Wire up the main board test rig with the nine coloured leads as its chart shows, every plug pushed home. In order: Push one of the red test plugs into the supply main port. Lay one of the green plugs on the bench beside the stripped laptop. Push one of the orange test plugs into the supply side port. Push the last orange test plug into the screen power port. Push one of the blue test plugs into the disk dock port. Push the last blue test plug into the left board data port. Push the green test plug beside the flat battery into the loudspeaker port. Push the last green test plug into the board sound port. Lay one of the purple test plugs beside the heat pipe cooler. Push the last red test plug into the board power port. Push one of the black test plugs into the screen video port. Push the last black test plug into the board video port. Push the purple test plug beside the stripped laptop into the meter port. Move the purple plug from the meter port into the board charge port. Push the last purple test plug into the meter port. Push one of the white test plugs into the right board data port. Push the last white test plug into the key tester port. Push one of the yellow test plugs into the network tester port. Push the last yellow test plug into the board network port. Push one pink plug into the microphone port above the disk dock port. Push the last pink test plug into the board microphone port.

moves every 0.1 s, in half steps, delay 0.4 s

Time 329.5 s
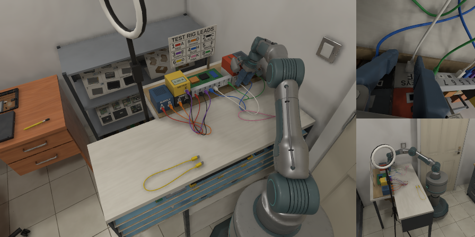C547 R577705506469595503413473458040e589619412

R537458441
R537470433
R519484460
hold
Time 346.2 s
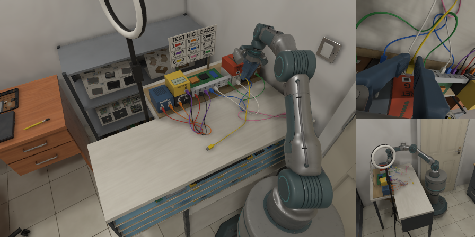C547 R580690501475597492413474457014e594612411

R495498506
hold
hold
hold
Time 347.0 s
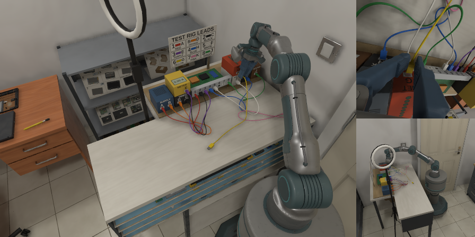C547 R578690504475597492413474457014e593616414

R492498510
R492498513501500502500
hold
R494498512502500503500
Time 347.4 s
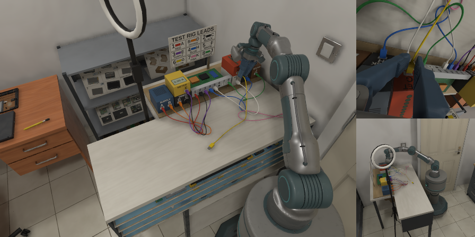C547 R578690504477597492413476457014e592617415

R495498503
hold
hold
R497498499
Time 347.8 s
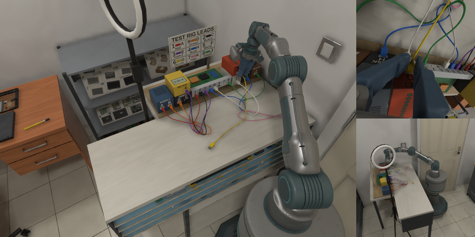C547 R577690506476597491413475458014e592620416

R499498496
hold
hold
R499496496500500500536
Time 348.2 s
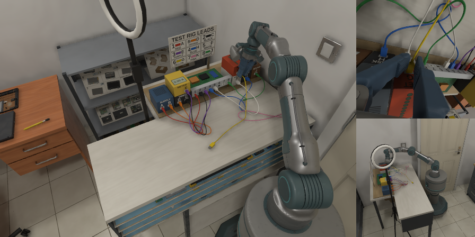C547 R577690506476597492413475458014e592619416

hold
R498496497
hold
hold
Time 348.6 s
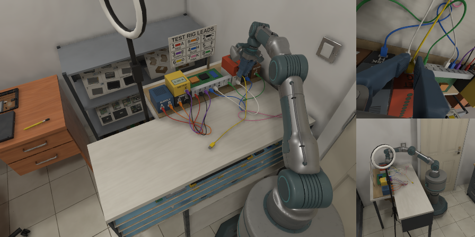C547 R577690506476597492413475458014e593618415

hold
hold
hold
R501496497
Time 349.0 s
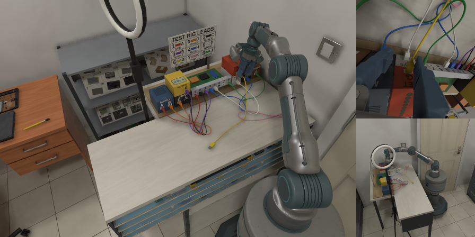C547 R577690506476597492413475458050e592618415

R502486496
R503474498
R506460498
R513452494
R526454463
R535464435
R526476443
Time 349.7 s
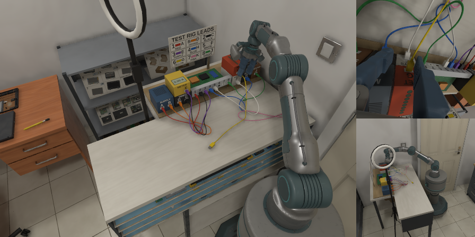C547 R578686506476597492413475458050e593618415

R510490476
hold
hold
R482494464501482497510
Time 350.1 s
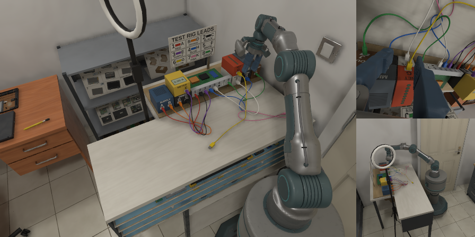C547 R584678498475597493413475458050e596606406

R464490430502462496500
R448486407504448495500
R445488399505442494500
R445488395505440494500
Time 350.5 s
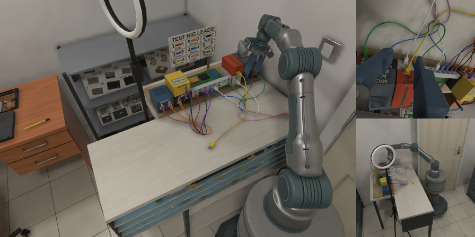C547 R584678497476597492413475458050e596607407

R445488395505440497500
R445490395505438497500
R443492396505438497500
R441502397506440498500
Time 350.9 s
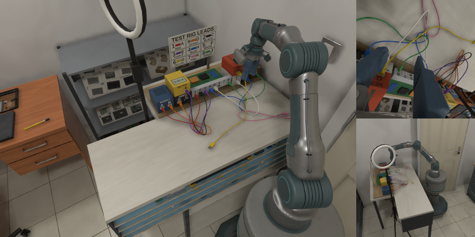C547 R573677477484598488436480426060e588591389

R444516398506442498500
R446532401506442498500
R447542405506444501500
R448550407505446504500
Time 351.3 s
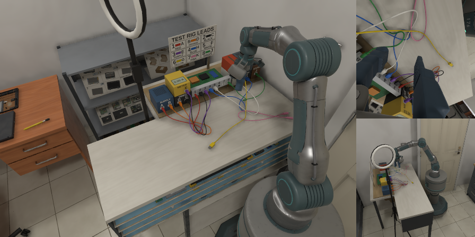C547 R562675455492599488474486404060e583581372

R449550409505448504500
R449550409507446503500
R450550410505446504500
R454548415503450505500
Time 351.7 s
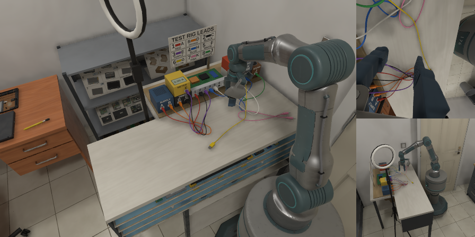C547 R550683435497600491516491402060e581576359

R458542425503456505500
R465532439503466505500
R474524452501474504500
R486514473499486503500
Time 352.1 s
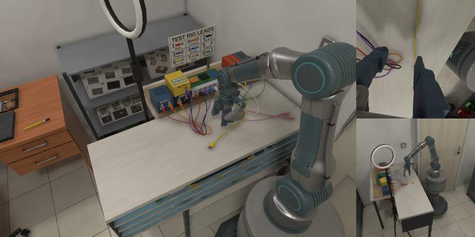C547 R540695416498600495553496415060e579574351

hold
hold
hold
hold
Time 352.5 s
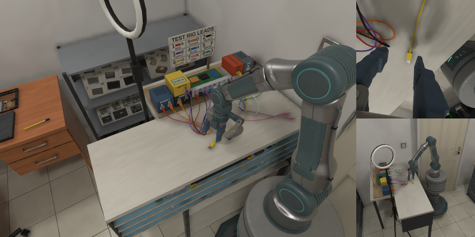C547 R533702404497600496572500430060e577574349

hold
R503498501
hold
hold
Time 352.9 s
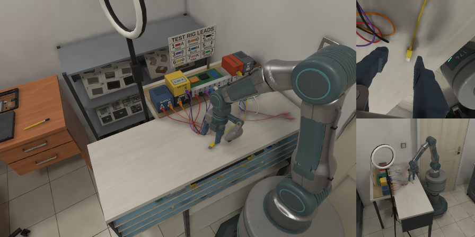C547 R532702404497600496572500431060e577574349

hold
R500512510489498488461
R499526520479496473500
R497532524477496470500
R500524517481498476500
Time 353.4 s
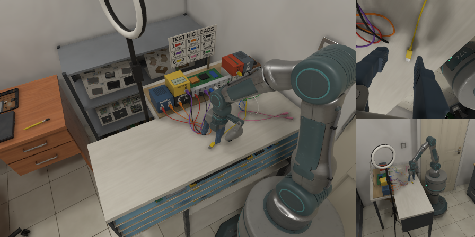C547 R533702404497600496572500430060e577574349

R503522505489498488500
R508524497497498495500
R507524493
R504518495
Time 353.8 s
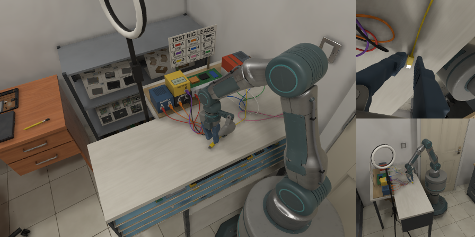C547 R532708408515597481571476434021e565581364

R502514496
R503510498
R503506498
hold
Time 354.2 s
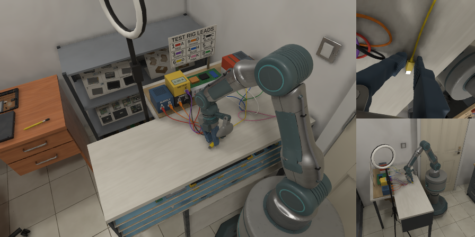C547 R533713408518596480571473435021e563583367

R504506495
hold
R504506495497502499480
hold
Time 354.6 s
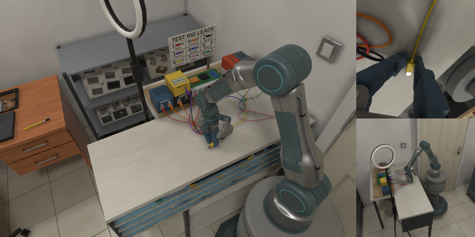C547 R533714408517597481571474435021e562583368

hold
R505504497499500498500
R505502497
R505494497
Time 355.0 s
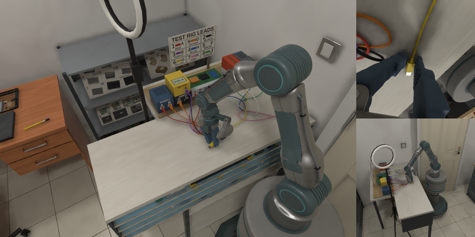C547 R533714408517597480571474434016e563583368

R505482497
R502464499
R500454500
R500456500
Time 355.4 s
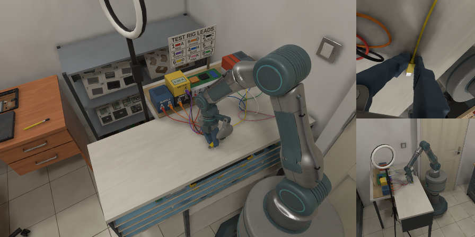C547 R533714407518596480571473435015e562583368

R502464499
R502478499
hold
hold
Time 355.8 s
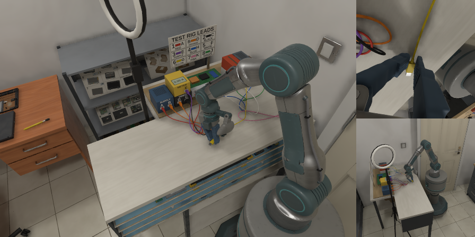C547 R533706407517596480571474435015e566581364

R514484513500518500500
R526468528500538500500
R539454543500556500500
R546448553500566500500
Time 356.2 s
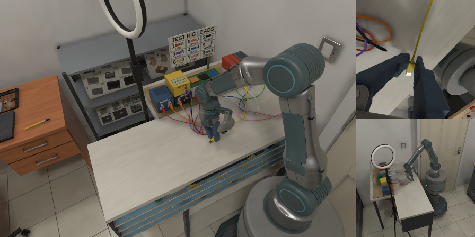C547 R533704407518596480571473435015e567580362

R548446562500570500500
R545452569500572500500
R542460578502572499500
R540466589502570499500
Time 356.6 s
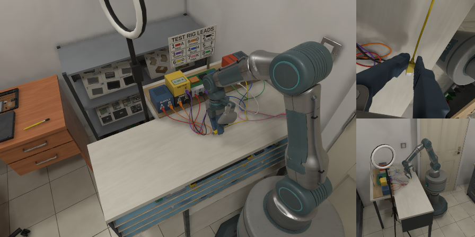C547 R540695416509596475542473413015e573579364

R536474599502568499500
R534480605500568500500
R530484608500568500500
R529486609502568499500
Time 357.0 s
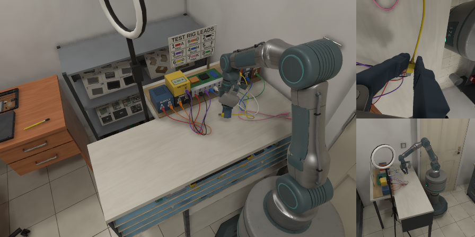C547 R549686433495596473492473404015e579580370

R525486607503568501500
R520492603503568501500
R508526582501562502500
R493564561502552503500
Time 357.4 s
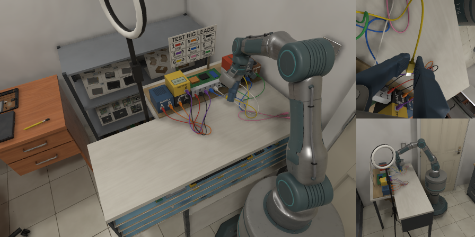C547 R556683456483596478447472420015e583587383

R482580551502534503500
R476574550501520502500
R476554546
R478534535503502501500
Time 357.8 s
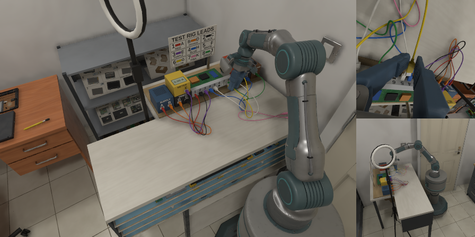C547 R558688475474596487418471452015e585594394

R485512517
R493502505
hold
hold
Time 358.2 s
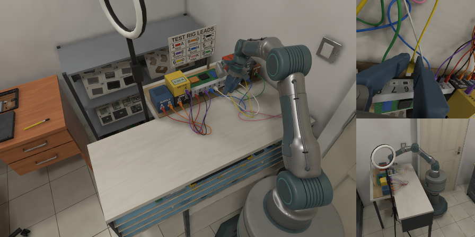C547 R554700484472595489414470460015e584602402

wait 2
R499498496
R498498494
hold
R498496497
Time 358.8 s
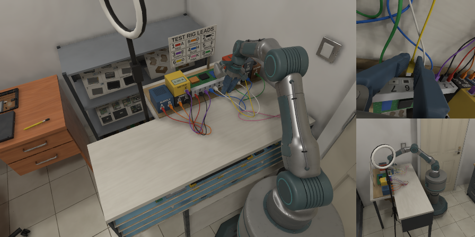C547 R553701486472595490414470459015e583604404

R499496498
hold
R498496504502500499500
R493496515501502497500
R490496521501502497500
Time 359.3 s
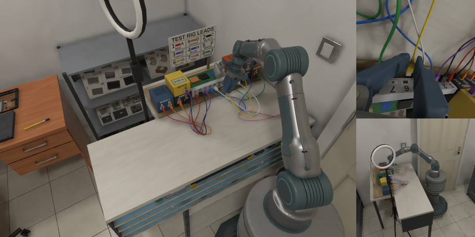C547 R553701485472595490414470459015e583604404

R491498518
R494496512
R493496507
R493496507
R495498506
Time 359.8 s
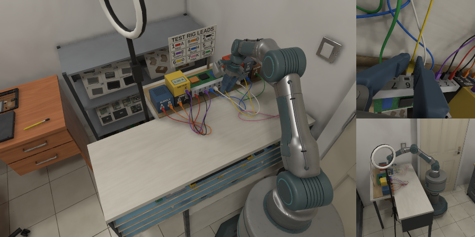C547 R552701489473596490413471460015e581607406

R496498505
hold
hold
hold
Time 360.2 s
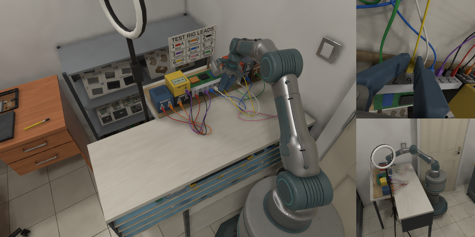C547 R550701491473596490413471460015e581609408

R498496504501500504500
R496496508499500506500
R495496511503500498500
R494498512508502490500
R493498515505502494500
